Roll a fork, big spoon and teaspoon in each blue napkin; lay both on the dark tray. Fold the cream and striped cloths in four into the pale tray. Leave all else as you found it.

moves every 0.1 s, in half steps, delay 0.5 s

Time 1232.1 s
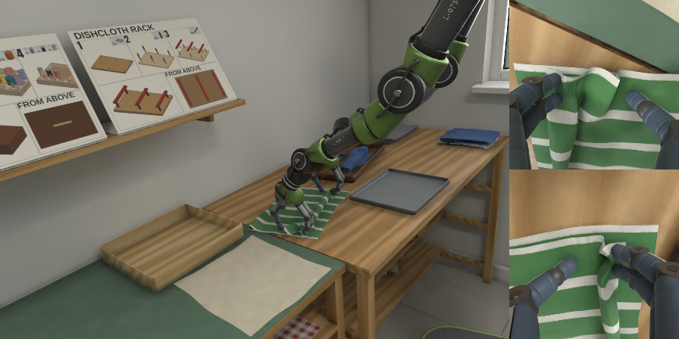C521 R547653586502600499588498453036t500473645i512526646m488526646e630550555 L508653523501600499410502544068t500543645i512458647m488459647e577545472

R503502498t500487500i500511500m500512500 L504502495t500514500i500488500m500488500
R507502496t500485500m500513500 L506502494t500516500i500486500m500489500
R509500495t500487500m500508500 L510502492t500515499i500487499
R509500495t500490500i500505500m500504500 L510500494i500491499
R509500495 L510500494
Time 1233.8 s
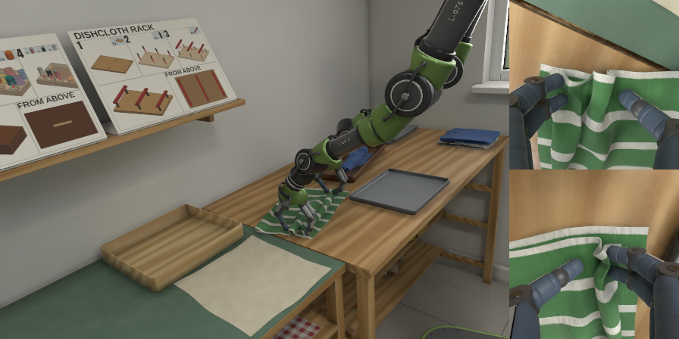C521 R549654585502600499588498453023t500480642i512520644m488521644e633551554 L510653521501600499410501544054t500534644i512461646m488466646e580547470

Rm500500501
hold
R502496499 L503498496i500501501
R502488499 L503490496
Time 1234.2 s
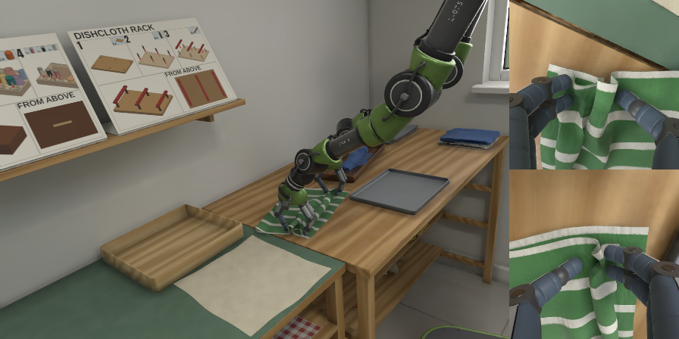C521 R549654585502600499588498453024t500478644i512519645m488520645e633551554 L510653522501600500410501544045t500532645i512469646m488472646e580546470

R502474499 L502476499
R502460499 L502462499
R502448499502498503500t500497500i500506500m500505500 L500446500500500504500t500503500i500497500m500494500
R500440500503500505500t500488500i500514501m500513500 L500438500501500506500t500511500i500488500m500485500
R497438502507500508500t500485500i500517500m500516500 L497438502503500510500t500519500i500480500m500478500
R489444504508500510500i500513500 L491444505505500509500t500519500i500481500m500480500
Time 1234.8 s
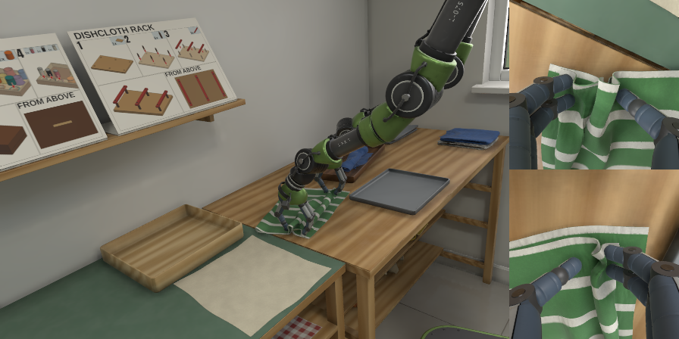C521 R549653585502600499588498453024t500478645i512519646m488520646e633551553 L510653521501600499410501544045t500532645i512469647m488472646e581547470

R483452507506500510500i500507500 L488452507505498509500t500512500
R478458510506500510500 L482458512506498510500
R473462513505500509500 L480464513506498510500
R467464514505500509500 L477466515506500510500
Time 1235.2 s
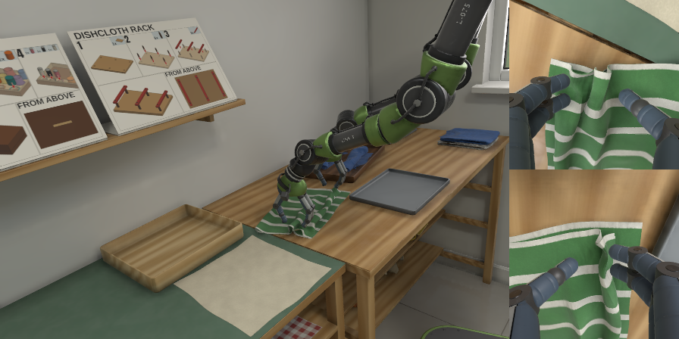C521 R549645585500600500588500453039t500471645i512527646m488527647e638553552 L510645521499600500410499544058t500538645i512463647m488464647e586550466

R460466515505500509500 L473466517503500510500
R452468517506500510500 L468468520503500510500i500499500
R447472520506500510500 L465472524505498509500
R440476524506500510500 L462478526506498510500
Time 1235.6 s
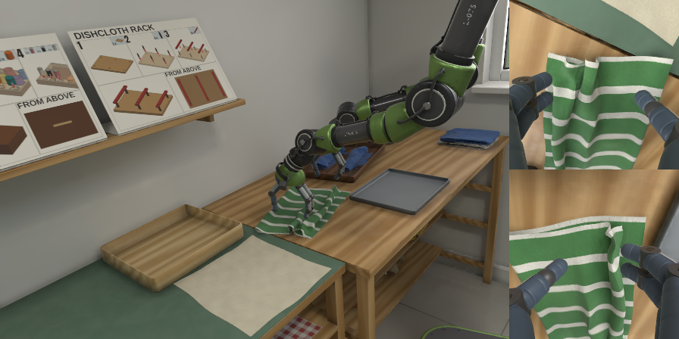C521 R546637587494600503588507453056t500462645i512536646m488536646e642554550 L507637523494600503410493543089t500553646i512448647m488448647e590551463

R438480525505500509500 L460480527506498510500
R436484524505500509500 L458484528505500509500
R439488522504500507500 L462490526504500507500
R449492519504500507500 L467492523504500507500
